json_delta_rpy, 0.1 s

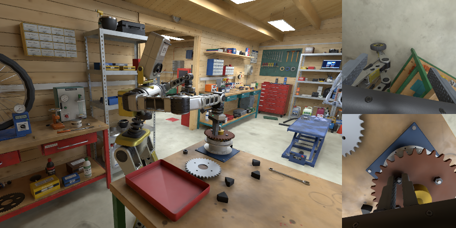R 499 -62 134, 0 0 -100, -52 85 0, 12. L 241 437 213, 0 0 -100, 98 -19 0, 110. Base. Camera 503 -1074 500, -25 93 -26, 96 27 3

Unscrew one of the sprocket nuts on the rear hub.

{"right": {"grip": 0.25}}
